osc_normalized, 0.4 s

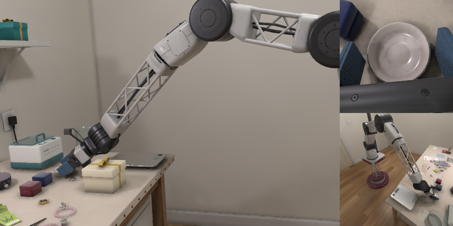R 1143 -190 30, 75 38 -54, 44 -90 0, 94. Camera 379 944 437, 28 -95 -17, -96 -27 -6

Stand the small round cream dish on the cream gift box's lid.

[-0.001, -0.001, 0.005, 0.000, 0.000, 0.000, -0.74]
